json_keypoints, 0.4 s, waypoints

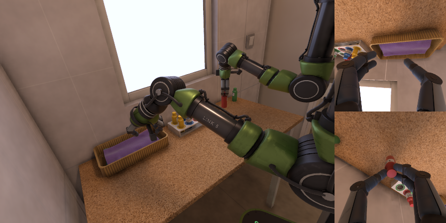R 414 -368 152, 0 1 -100, -33 94 1, 11, tips 0 -14 144, 12 15 146, -12 13 146. L 558 159 192, 44 -38 -82, 65 76 0, 60, tips 0 39 146, 12 -38 147, -12 -38 147. Base. Camera 189 519 517, 52 -72 -45, -84 -53 -13
{"right": {"points": [414.3, -368.9, 272.2, 418.9, -382.9, 152.1, 408.7, -353.7, 152.3], "thumb": [0.0, -13.9, 144.3], "index": [11.5, 15.1, 146.3], "middle": [-11.5, 13.5, 145.9]}, "left": {"points": [505.8, 204.3, 290.4, 584.4, 189.6, 192.4, 532.2, 129.0, 192.3], "thumb": [0.0, 39.2, 145.8], "index": [11.5, -37.9, 146.8], "middle": [-11.5, -38.0, 146.5]}, "base": [0.0, 0.0, 0.000]}

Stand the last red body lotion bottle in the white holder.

{"right": {"points": [419.5, -307.1, 283.2, 422.5, -315.0, 163.1, 416.0, -296.1, 163.3], "thumb": [0.0, -4.2, 140.3], "index": [11.5, 5.2, 143.0], "middle": [-11.5, 5.6, 142.8]}, "left": {"points": [506.0, 204.2, 290.4, 584.7, 189.5, 192.3, 532.3, 128.7, 192.2], "thumb": [0.0, 39.4, 145.8], "index": [11.5, -38.3, 146.8], "middle": [-11.5, -37.5, 146.5]}}
